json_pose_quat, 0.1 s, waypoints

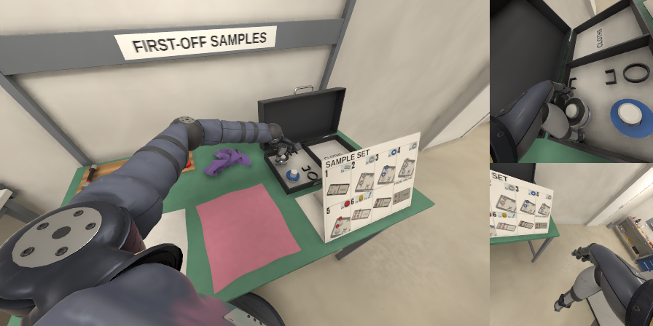R 387 -472 1225, 0 0 -100, 100 0 0, 96, tips 15 -12 123, 21 106 124, 4 106 125, -13 107 122, -28 104 102. L 712 192 898, 1 -1 -100, -99 14 -1, 76, tips 15 -1 125, 24 -92 126, 6 -92 126, -10 -40 64, -22 -40 58. Base. Head 32 46. Camera 119 42 1461, 59 36 -72, 52 -85 0
{"right": {"position": [0.387, -0.472, 1.225], "rotation": [0.000, -0.707, -0.707, 0.000], "gripper": 0.096, "thumb": [0.015, -0.012, 0.123], "index": [0.021, 0.106, 0.124], "middle": [0.004, 0.106, 0.125], "ring": [-0.013, 0.107, 0.122], "little": [-0.028, 0.104, 0.102]}, "left": {"position": [0.712, 0.192, 0.898], "rotation": [0.001, 0.657, -0.754, 0.006], "gripper": 0.076, "thumb": [0.015, -0.001, 0.125], "index": [0.024, -0.092, 0.126], "middle": [0.006, -0.092, 0.126], "ring": [-0.010, -0.040, 0.064], "little": [-0.022, -0.040, 0.058]}, "base": [0.000, 0.000, 0.000], "head": [0.551, 0.800]}

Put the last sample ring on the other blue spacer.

{"left": {"gripper": 0.077, "thumb": [0.015, -0.001, 0.124], "index": [0.024, -0.093, 0.126], "ring": [-0.010, -0.040, 0.065]}, "head": [0.540, 0.799]}
